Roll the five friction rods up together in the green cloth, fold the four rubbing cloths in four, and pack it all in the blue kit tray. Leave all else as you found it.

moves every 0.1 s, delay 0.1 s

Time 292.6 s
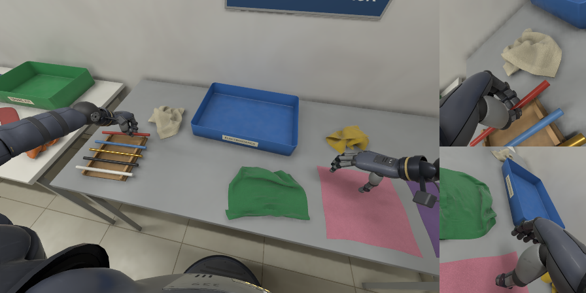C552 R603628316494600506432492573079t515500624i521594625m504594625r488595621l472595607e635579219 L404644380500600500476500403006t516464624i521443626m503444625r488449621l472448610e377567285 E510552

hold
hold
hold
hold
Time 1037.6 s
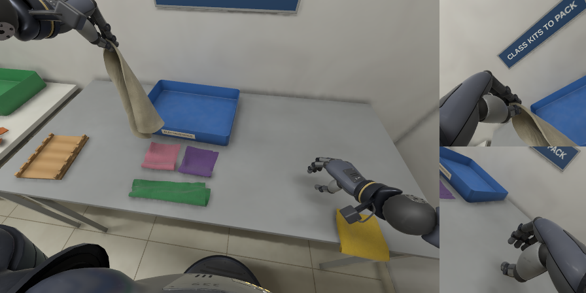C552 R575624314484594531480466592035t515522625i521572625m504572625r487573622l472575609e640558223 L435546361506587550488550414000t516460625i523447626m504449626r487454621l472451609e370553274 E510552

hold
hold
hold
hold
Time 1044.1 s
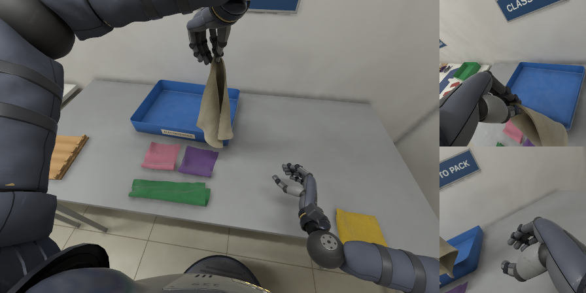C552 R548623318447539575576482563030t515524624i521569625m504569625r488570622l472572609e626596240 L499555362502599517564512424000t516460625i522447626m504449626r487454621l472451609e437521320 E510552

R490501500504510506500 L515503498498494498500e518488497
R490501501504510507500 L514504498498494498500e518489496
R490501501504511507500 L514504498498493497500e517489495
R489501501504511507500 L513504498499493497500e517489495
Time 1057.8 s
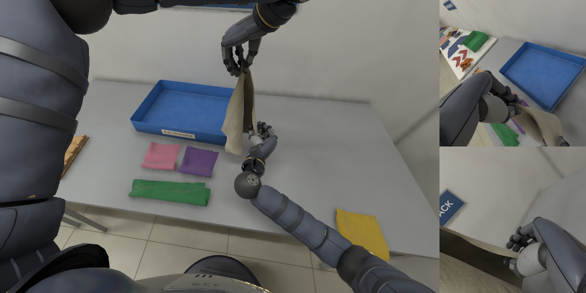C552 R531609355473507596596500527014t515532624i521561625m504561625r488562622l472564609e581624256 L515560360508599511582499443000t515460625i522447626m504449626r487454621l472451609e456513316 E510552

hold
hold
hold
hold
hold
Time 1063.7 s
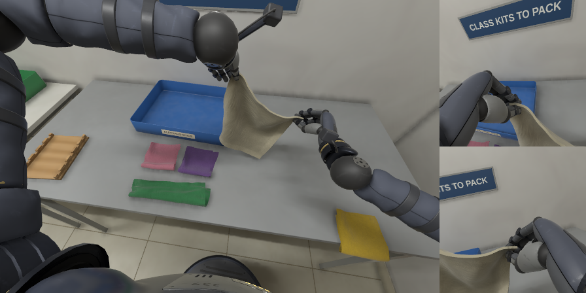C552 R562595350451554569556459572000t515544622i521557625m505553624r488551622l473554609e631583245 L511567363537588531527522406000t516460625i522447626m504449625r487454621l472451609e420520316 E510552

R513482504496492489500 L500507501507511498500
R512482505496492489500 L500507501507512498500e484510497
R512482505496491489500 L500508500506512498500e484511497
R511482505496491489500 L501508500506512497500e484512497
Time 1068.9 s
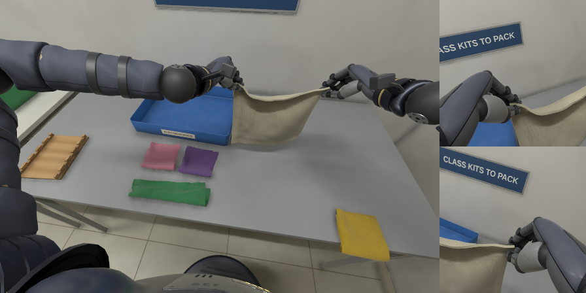C552 R574576355462581545512456589000t515544622i521557625m505552624r488551622l473554609e637556247 L514576364557576530488544411000t516460625i523447626m504450625r487454621l472451609e405535314 E510552

hold
hold
hold
hold
R500505498 L499506499501501500500
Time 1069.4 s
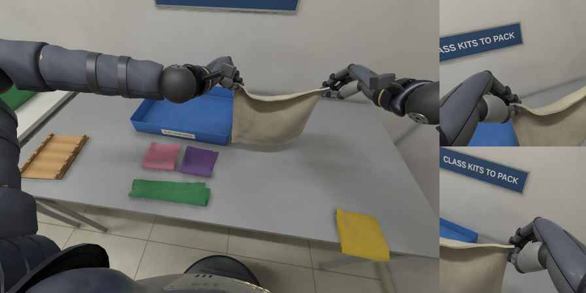C552 R574576355462581545512456589000t515544622i521557625m505552624r488551622l473554609e637556247 L514576364557576530488544411000t516460625i523447626m504450625r487454621l472451609e405535314 E510552

R500512496501500500500 L499512497502501500500
R500518494502500500500 L498518495502500499500e499513502
R500521492503500501500 L498521493502500499500
R500522490503500501500 L498523491503500499500
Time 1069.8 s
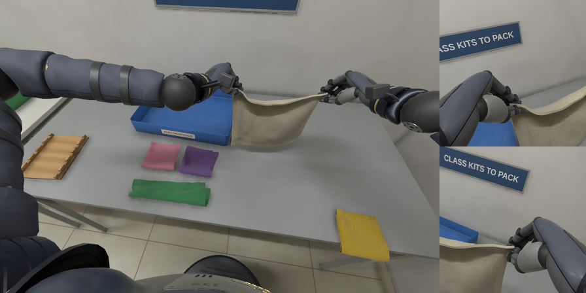C552 R574582354462580547512454588000t515544622i521557625m505552624r488551622l473554609e638559243 L513582362558575531487546412000t516460625i523447626m504450625r487454621l472451609e404541314 E510552

R499522490503500500500 L498522490503500500500
R499522489503500500500 L497521489503500500500
R498522487503499500500 L497522488503500499500e498519500
R497520485503499500500 L498521486503500499500
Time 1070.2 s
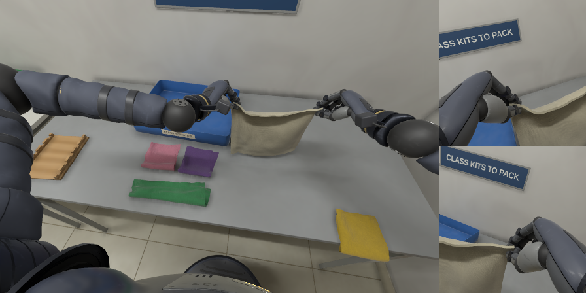C552 R574591349461577550513450586000t515544622i521557625m505552624r488551622l473554609e638564238 L512591358558573534487550414000t516460625i522447626m504450625r487454621l472451609e403550314 E510552

R498518485503500500500 L498519484503500499500
R498517483503500500500 L498517483503501499500
R497517482503500500500 L497517482e499514498
R497516481503500500500 L497516481502500499500e500512499
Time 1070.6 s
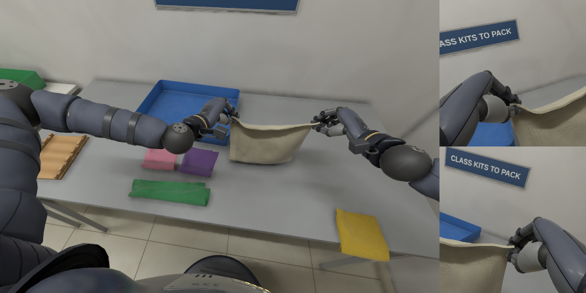C552 R573599342461575554512446584000t515544622i521557625m505552624r488551622l473554609e638567232 L511599351560571537488554417000t516460625i522447626m504450625r487454621l472451609e402557314 E510552

R497516481502499500500 L497516481503500499500
R497516481502499500500 L497515481503500499500
R498515482503500500500 L497515482503500499500
R497515482503500500500 L497516481503501499500
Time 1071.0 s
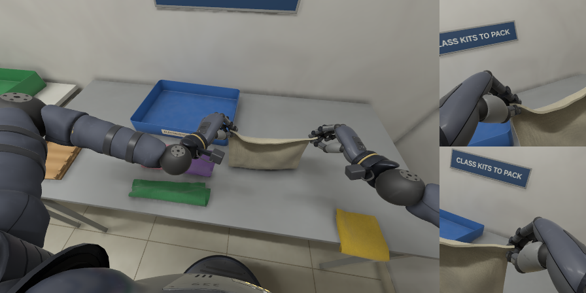C552 R572606334461573556512443582000t515544622i521557625m505552624r488551622l473554609e638568226 L510606343561569540489557419000t516460625i522447626m504450625r487454621l472451609e402565312 E510552

R497516481503499500500 L497516481503501500500
R497516481503499500500 L497516482503500500500e502515498
R497516482503500500500 L498516482503500499500e503515498
R497516482504500500500 L498516481503501499500e502517496
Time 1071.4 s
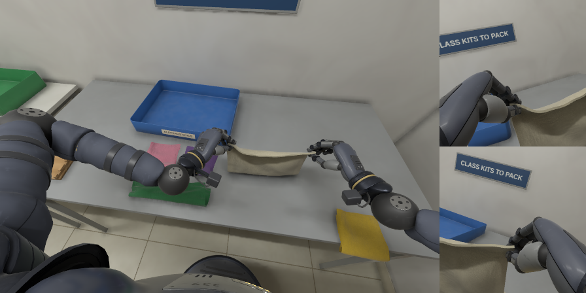C552 R571613326460570559512440579000t515544622i521557625m505552624r488551622l473554609e638569222 L509613335561566543489561422000t516460625i522447626m504450625r487454621l472451609e403572311 E510552

R497516481504499500500 L497517481503501499500e502516496
R497516481503499500500 L497516482503500499500
R497516481503499500500 L497516482503500499500
R498516481503499500500 L497516481503500499500
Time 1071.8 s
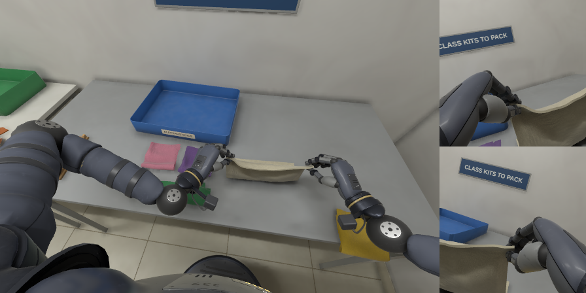C552 R570620318460567563511436576000t515544622i521557625m505552624r488551622l473554609e638570218 L508620327563563546489565425000t516460625i522447626m504450625r487454621l472451609e404579309 E510552

R498515482503499500500 L497516481503500499500
R497515481504500500500 L497516481503500500500
R496516481504500500500 L497516481503501500500
R497516481503499500500 L497515481503501499500
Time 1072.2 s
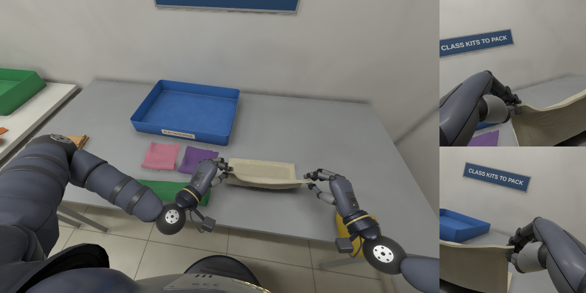C552 R568626310459563566511432572000t515544622i521557625m505552624r488551622l473554609e637572216 L507627319563561548490569428000t516460625i522447626m504450625r487454621l472451609e404587306 E510552

R497515481503499500500 L497515481504500499500e499521486
R497515481504499500500 L497516481504500499500
R497515481504499500500 L497516481503501499500
R497516481503500500500 L497515481503501499500
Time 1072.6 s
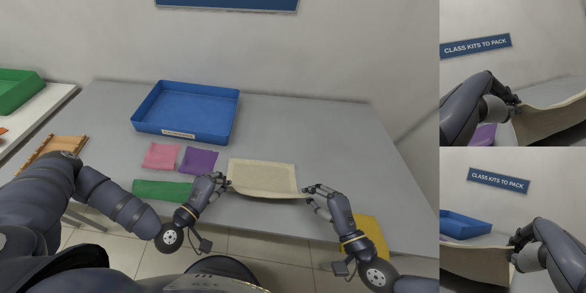C552 R567633302458559569510428568000t515544622i521557625m505552624r488551622l473554609e636575215 L505634311564557551490573432000t516460625i522447626m504450625r487454621l472451609e405596300 E510552

R497515481503500500500 L497515481504501499500e501517487
R497515481504499500500 L497515481504501499500e498519482
R497515480504499500500 L497515481503501499500
R497515480503499500500 L496515481503500499500
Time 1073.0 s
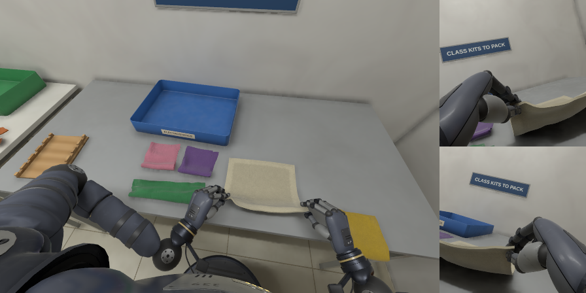C552 R566639293458555572509424564000t515544622i521557625m505552624r488551622l473554609e634579213 L504640302566553553490576436000t516460625i522447626m504450625r487454621l472451609e405603294 E510552

R497515481503499500500 L497515481504500499500
R497515481504499500500 L497515481504501499500e503515485
R497514481504500500500e495511499 L498514481503501499500e499514481
R498511486 L498511485502500499500
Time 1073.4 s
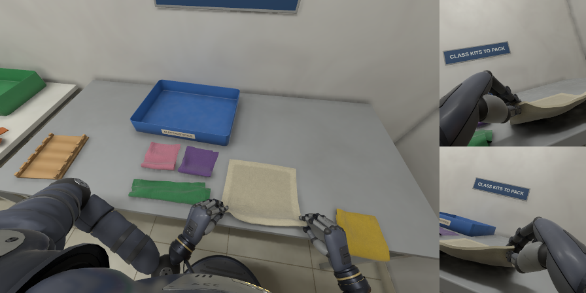C552 R565646285457551574509421560000t515544622i521557625m505552624r488551622l473554609e632584211 L503646294567549556491580440000t516460625i522447626m504450625r487454621l472451609e406609287 E510552

R498507491502500500500 L498507490502500499500
R499504496 L499504496
hold
hold
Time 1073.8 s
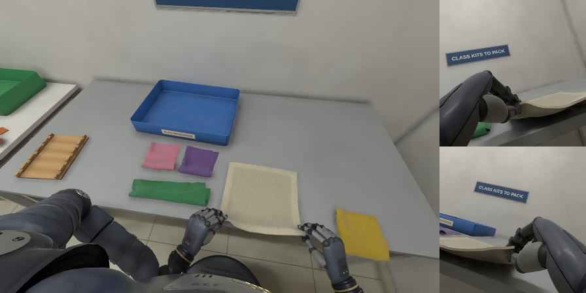C552 R564648281457549576509419558000t515544622i521557625m505552624r488551622l473554609e631586211 L503649291568547557492581442000t516460625i522447626m504450625r487454621l472451609e406611285 E510552

hold
hold
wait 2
L499500501
hold
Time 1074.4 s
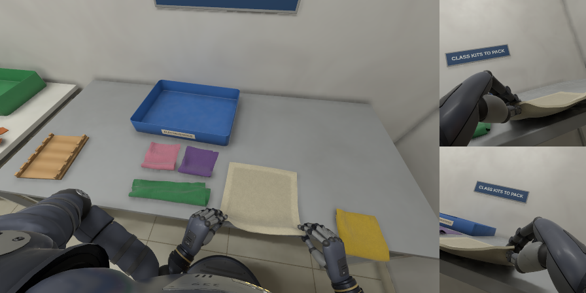C552 R564648282457550575509419558000t515544622i521557625m505552624r488551622l473554609e631586211 L502649291568547557492581442000t516460625i522447626m504450625r487454621l472451609e406611285 E510552

hold
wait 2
R501497503497499499500 L501496504498500501500
R502493508495499499500 L502492508495501502500
R503489512493499499500 L502489512493501503500
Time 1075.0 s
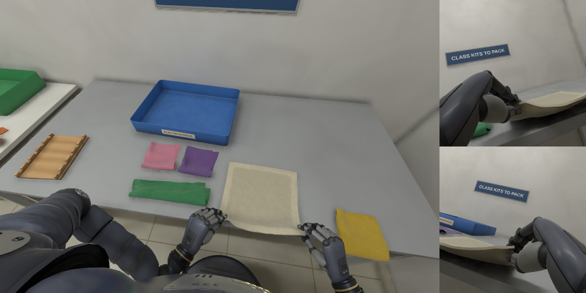C552 R565648283457552574508421561000t515544622i521557625m505552624r488551622l473554609e632584212 L503648292567549555491580441000t516460625i522447626m504450625r487454621l472451609e405609287 E510552

R503488514490499499500 L503487515491501504500
R504487515489499499500 L503487516490501505500
R504488516489499499500 L504487516490501505500
R503489515489499499500 L504489516490501505500
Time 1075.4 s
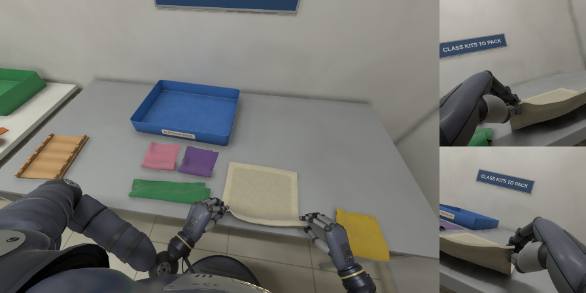C552 R566643288457563565506430571000t515544622i521557625m505552624r488551622l473554609e636574213 L504643298564560547485570430000t516460625i522447626m504450625r487454621l472451609e401603291 E510552

R503490515489499499500 L503490516490501505500e495482514
R504491515489499499500 L503491515490502504500
R504492514489498499500 L503492515490502504500
R503492514489498499500 L503492515490501505500
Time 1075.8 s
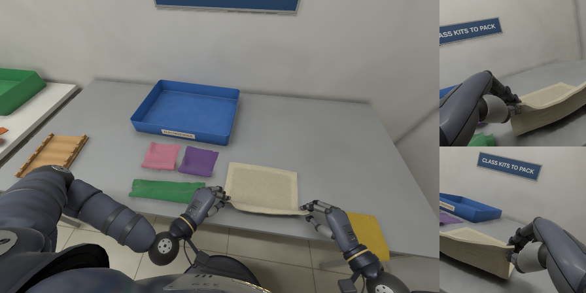C552 R567639295457573552504443582000t515544622i521557625m505552624r488551622l473554609e638567214 L505639304561571535479558421000t516460625i522447626m504450625r487454621l472451609e399595296 E510552

R503493514489499499500 L503492515490501505500
R503494514489499499500 L503494515490501505500
R503494514489499499500 L503495515490501505500
R503496514489499499500 L504496515490501505500e503480515
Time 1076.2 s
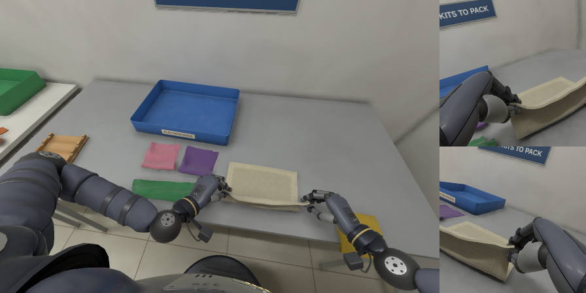C552 R569637300457582538501458591000t515544622i521557625m505552624r488551622l473554609e639563216 L506637311556580523474543414000t516460625i523447626m504450625r487454621l472451609e398588301 E510552

R503497514489499499500 L504497515490501505500e504480515
R503499514490499499500 L503499514490501505500e504481513
R503500513490499499500 L503500514491501504500e504482512
R503501513490499499500 L503501514491501504500
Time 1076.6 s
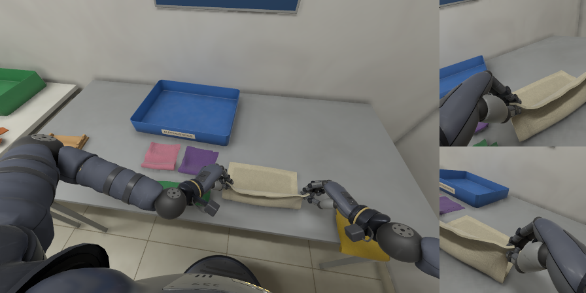C552 R570636306457587524498472596000t515544622i521557625m505552624r488551622l473554609e639564219 L508636316551586509470528409000t516460625i523447626m504450625r487454621l472451609e400579307 E510552

R503502513489499499500 L503502514490501505500
R503504514489499499500 L503503515490501505500
R503505514489498499500 L503504515490501505500
R503505514489498499500 L503505515490501505500
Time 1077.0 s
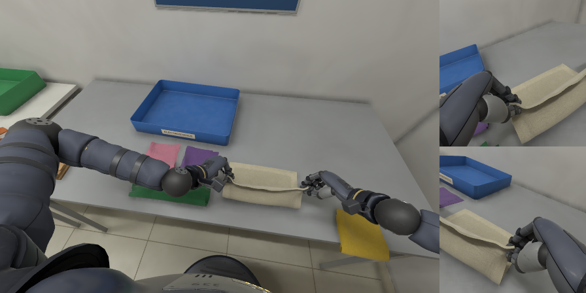C552 R571637311458590510496488599000t515544622i521557625m505552624r488551622l473554609e639565227 L509637322545589496467512406000t516460625i523447626m504450625r487454621l472451609e403572312 E510552

R503506514488499499500 L504506516490501505500
R503507515488499499500e498502525 L504507516490501505500e515480513
R503507516489499499500 L503507517490501505500
R503507517489499499500 L504507518490502505500
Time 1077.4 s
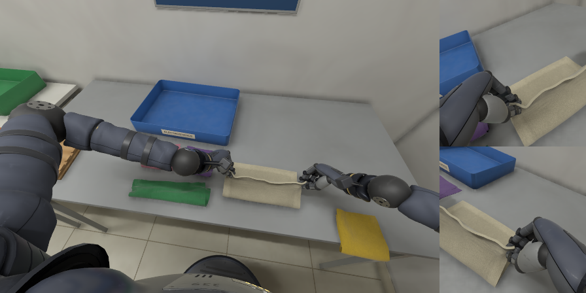C552 R572640317460591493494505600000t515544622i521557625m505552624r488551622l473554609e638566237 L510640329538591481465495406000t516460625i523447626m504450625r487454621l472451609e409564317 E510552

R503509516489498499500 L504508518490502505500
R504509516490498499500 L504510517490501504500
R504511516490499499500 L504511517491500504500
R503512516491499499500 L503512517492500504500
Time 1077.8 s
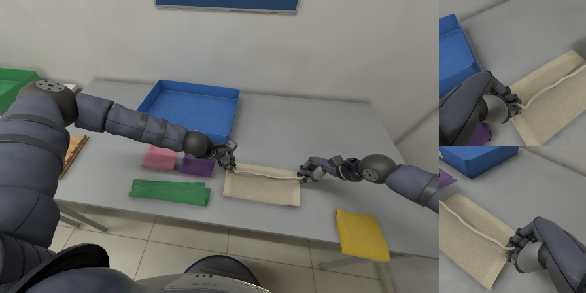C552 R574644324461589477492521597000t515544622i521557625m505552624r488551622l473554609e635569248 L512644336532589467464479409000t516460625i523447626m504450625r487454621l472451609e418557322 E510552

R503512516491499499500 L503512517492501504500e521494507
R504512516492499499500 L504512517492501504500e518502505
R503512516493500499500 L504512517493501503500e517506504
R502510513495500499500 L503511513495500502500
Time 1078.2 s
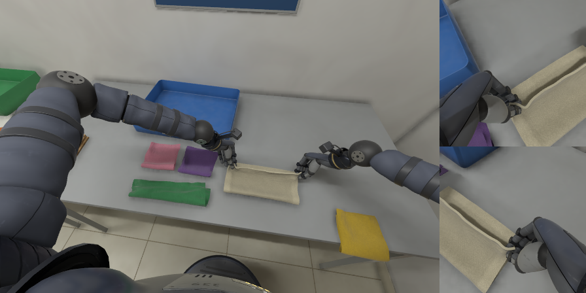C552 R575649330463586465490534594000t515544622i521557625m505552624r488551622l473554609e630573258 L513649343527586456465466413000t516460625i523447626m504450625r487454621l472451609e427557324 E510552

R502507509497499499500 L502507508497500502500
R501504504 L501503504
R501501501 L500501501
hold
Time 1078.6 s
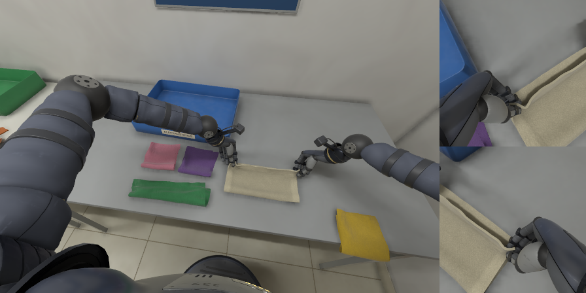C552 R576652334464585461490538592000t515544622i521557625m505552624r488551622l473554609e628574261 L514652346525585453465462414000t516460625i523447626m504450625r487454621l472451609e430559324 E510552

hold
hold
R500500500501501500500 L499500500501500500500
R500500501504501501500t502508497i499492498r500501500 L500500501504500498500t501482493i498511496m500504498r500498501l500499500
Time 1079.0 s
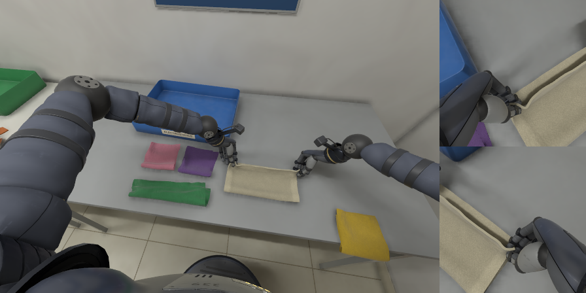C552 R576652334464585462490537592000t515544622i521557625m505552624r488551622l473554609e628574261 L514652346525585453465462414000t516460625i523447626m504450625r487454621l472451609e429559325 E510552

R499500502508500501500t501500500i499497499m499504501r500505500l499504500 L501500501508500497500t500490496i498506497m500501499r500496501l500496500
R499500503510500501500t500492502i500502500m499507502r500508500l500506500 L501500500509500496500t500503498i498495499m500492500r500493499l499488501
R500500503511500501500t501490502i500504500m500508502r500508500l500508500 L502500500509500496500t500500499i499498499m501496500r500494500l500495500
R500501502511500501500t501486502i500507500m500508501r500508500l500507500 L501501501510500496500t501508499i499491498m501488500r500487500l500492500
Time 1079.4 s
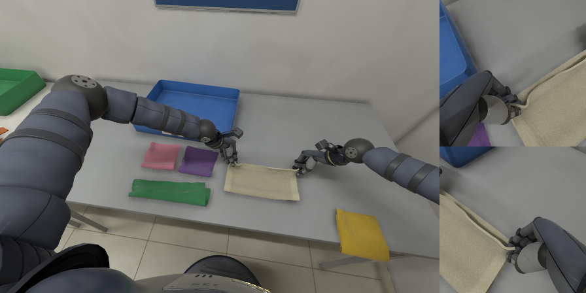C552 R576652335462588472490526596003t515540623i521558625m504557625r488557622l472558609e630575257 L515652347529588463464474411001t514462624i521445626m504446625r487448621l471443610e427560324 E510552

R500501502510501501500t500493501i500504500m500504500r500504500l500505500 L501501501510500495500t500505500i500493499m500495501r500493501l501496499
R500502501510501501500t500496500i500503500m500503500r500503500l500504500 L500502501510500495500t500508500i500491500m500493501r500492500l501493500
R501502501511501501500m500502500r500502500l500503500 L499502501510499496500i500496500m500497500l500494500
R502502500511501501500 L498502501510498496500i500498500r500496500l500495500
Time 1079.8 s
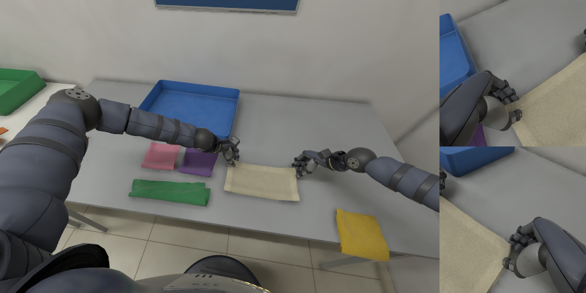C552 R576653337461591487491510599018t515530624i521563625m504563625r488563622l472565609e632576253 L515653348534591476463490408017t515469624i521436625m504438626r487438622l473437609e420569320 E510552

R503503501510501501500t500499500i500501500l500502500 L498503501510498496500m500498499
R503503501510502501500r500501500l500501500 L497503502510498496500m500499500
R503502502510502501500 L498502503509499496500
R501502503508501501500 L499501505507499497500e495513493
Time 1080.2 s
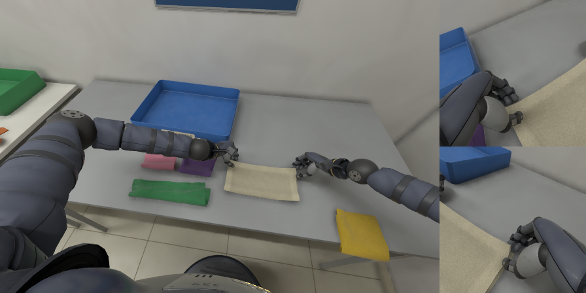C552 R577654338459591502493495600020t515529624i521565625m504564625r488565622l472567609e632578248 L514654349540591490465505406020t515471624i521436625m504435625r487435622l472433609e414579315 E510552

R501501505506500501500t500499500m500501500 L500501506506499498500t500501500r500499500l500499500e498508496
R501500507504500500500 L501501507504500499500
R501500507503500500500e499500504 L501501507503500499500
R501500507502500500500e499498505 L501500507502500499500
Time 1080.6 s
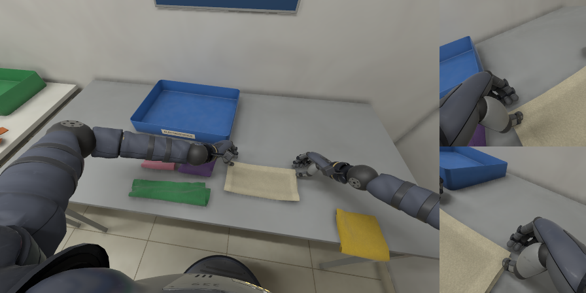C552 R577654340459591510494486599021t515528624i521565625m504565625r487565622l472567609e632579249 L515654352542591498466514407021t515471624i521436625m504435625r487434622l472432609e414581314 E510552

R502499508502500500500e498500505 L501500506502500499500
R501500507502500500500e498501504 L501499507502500499500
R501500506502501500500e499500503 L501500506
Re499501503 L501500504501500500500
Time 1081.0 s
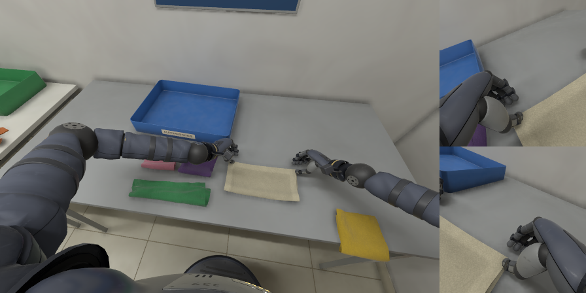C552 R578655344458590513494483598021t515528624i521565625m504565625r487565622l472567609e631579251 L515655355544590500466517407021t515472624i521436625m504435625r487434622l472432609e415582314 E510552

R500500501
hold
hold
hold
R504494502500499500500 L498493502
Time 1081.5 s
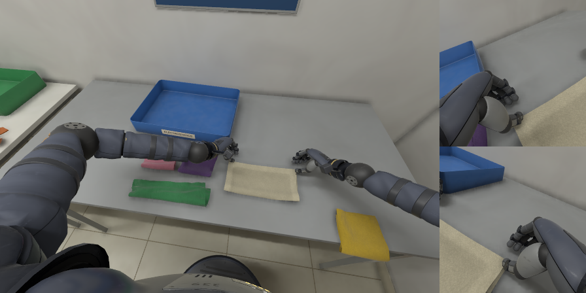C552 R578654344459590513494483598021t515528624i521565625m504565625r487565622l472567609e631579251 L515655356544590501466517408021t515472624i521436625m504435625r487434622l472432609e415582314 E510552

R507487504500498500500t500497500i500503500m500503500r500503500l500503500 L495486504t500501500i500498500m500498500r500499500l500499500
R506481503500496498500 L491480505502502501500
R502480501500493495500t500496500i500504500m500504500r500504500l500504500 L487477502504504502500t500503500i500497500m500497500r500497500l500497500
R499480499500490494500t500496500i500505500m500504500r500505500l500505500 L484476499505505503500
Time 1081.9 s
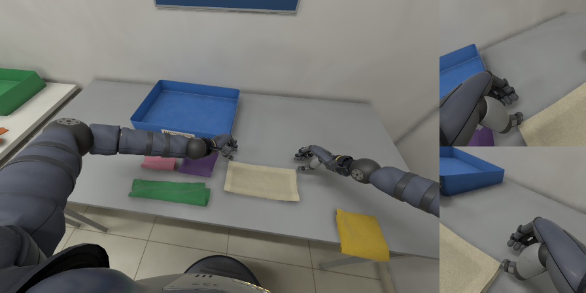C552 R580649345460591511489483598027t515526624i521567625m504568625r487568622l472570609e633571252 L512648358543590502464519409024t515472624i521434625m504434625r487433622l472431609e411576314 E510552

R497482497500489493500 L482477496505505503500t500503500i500497500m500497500r500497500l500497500
R495484495500489493500t500494500i500506500m500505500r500505500l500506500 L481479494506505503500t500502500
R494485494500489493500t500496500i500503500m500503500l500503500 L480481492506505503500t500503500i500497500m500497500r500497500l500497500e480480493
R492487492500489493500t500494500i500506500m500506500r500506500l500506500 L479483489505505503500e480482491
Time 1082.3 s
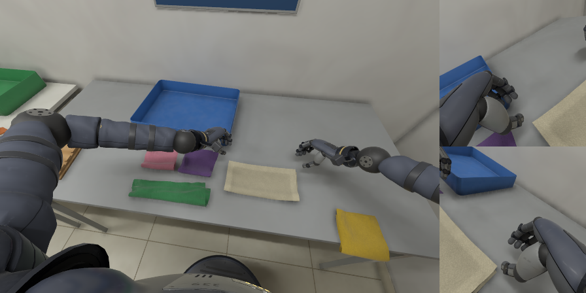C552 R579641344468595506472485595038t515520624i521574625m504573625r487574622l472576609e634568252 L504639356539592507457525413030t515476624i521431625m504430625r487430622l472428609e402568312 E510552

R490490490500490494500t500497500i500503500m500503500r500503500l500503500 L479486486505505503500t500503500i500497500m500497500r500497500l500497500e478485488
R489492488500491494500t500494500i500506500m500506500r500506500l500506500 L479489483505505503500e477490485
R487494486500491494500t500497500i500503500m500503500r500503500l500503500 L479491482504505503500t500503500i500498500m500498500r500498500l500498500
R485496485500492495500t500494500i500505500m500505500r500505500l500505500 L479494480504504503500
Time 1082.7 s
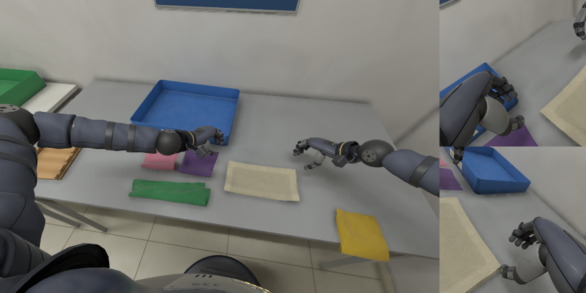C552 R575637339477597502457488589049t515515624i521579625m504579626r487580622l472582609e634565252 L495633349535593511449529419036t515479624i521427625m504427625r487427622l472425609e392563306 E510552

R485497485500493496500t500497500i500503500r500503500l500503500 L480497480504504503500i500499500m500499500r500499500l500499500
R489498487500494497500t500496500i500503500m500504500r500504500l501503500 L485499484m500499500l500499500
R493500491500496498500i500502500r500502500 L491499490501502501500
R496501496 L496500496
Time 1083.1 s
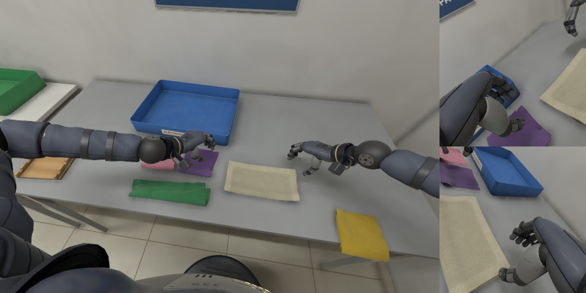C552 R570636333483599501448490585058t515510624i521583625m504584626r487584622l472587609e635564251 L488631342533594514445531423039t515480624i521426625m504426625r487425622l472424609e386562299 E510552

hold
L500500500
hold
Rt500499500i500501500m500501500r500502500l500501500
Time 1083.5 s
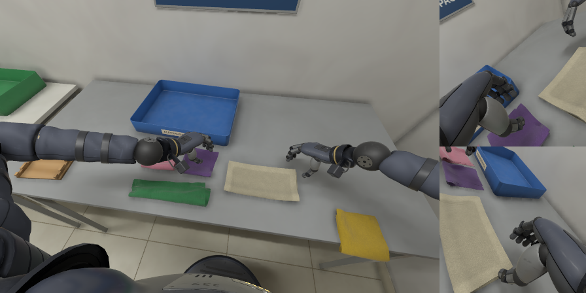C552 R569637332483599500447491584060t515509624i521584625m504585626r487585622l473587609e635565251 L487631341532594514444531423039t515480624i521426625m504426625r487425622l472423609e385562299 E510552

R498499500500497499500
R495500500500494498500t500497500i500503500m500503500r500503500l500501500
R492501500500492498500l500502500
R489502499501491499500t500496500i500504500m500503500r500503500
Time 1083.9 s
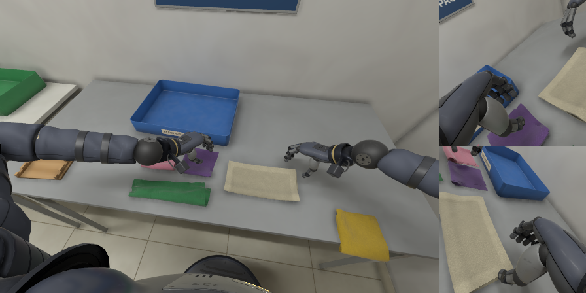C552 R568637332485599499441492580064t515507624i521587625m504587626r487588622l473589609e634565253 L487631341532594514444531423039t515480624i521426625m504426625r487425622l472423609e385562299 E510552

R489502499501490499500m500503500l500503499
R489503499501490498500t500496500i500503500m500503500r500503500l500503499
R489504499501490498500i500503500m500503500r500503500l500503499
R489505499500489498500t500496500i500504500m500504500r500504500l500503499
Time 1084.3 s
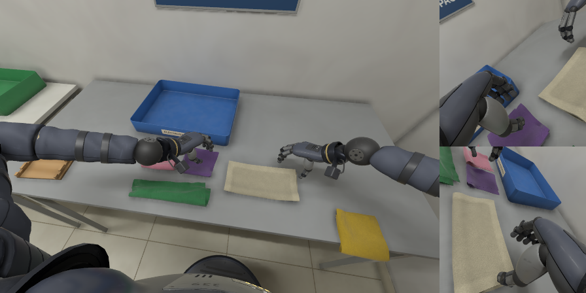C552 R563638332488599499429492570072t515503624i521591625m504591626r487591622l472593608e632566257 L487631341532594514444531423039t515480624i521426625m504426625r487425622l472423609e385562299 E510552

R488506499500489498500l500503499
R488506499501490498500t500496500i500503500m500504500r500504500l500503499
R488507499501490498500i500503500l500503499
R488507499501490498500t501496500i500504500m500504500r500504500l500503499
